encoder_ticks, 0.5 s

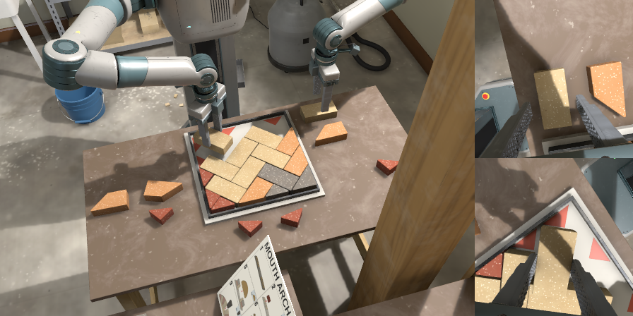R joints 103 25 -111 125 -89 71 52, 461 -75 912, 0 0 -100, -71 70 0, 55. L joints 106 63 -120 140 -98 74 -15, 397 301 894, 0 0 -100, 100 -3 0, 72. Torso joints 690. Base. Camera 1407 -165 1980, -61 10 -78, 24 97 -6
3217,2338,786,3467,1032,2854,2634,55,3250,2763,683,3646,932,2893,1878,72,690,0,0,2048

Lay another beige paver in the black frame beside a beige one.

3218,2342,786,3469,1033,2855,2633,45,3249,2758,686,3648,932,2893,1885,72,690,0,0,2048
